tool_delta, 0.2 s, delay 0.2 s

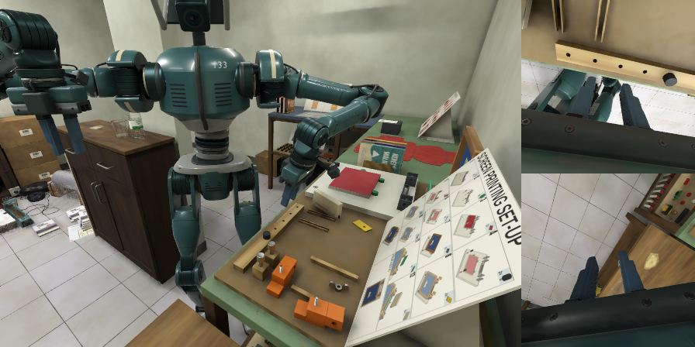R -400 157 474, 0 100 -1, 99 0 12, 29. L 78 354 595, -21 96 16, -58 1 -82, 34. Base. Camera 450, 0 42 91, 100 1 0

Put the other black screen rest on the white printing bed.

R500500500500500500500 L501595514500500500500 B500500500
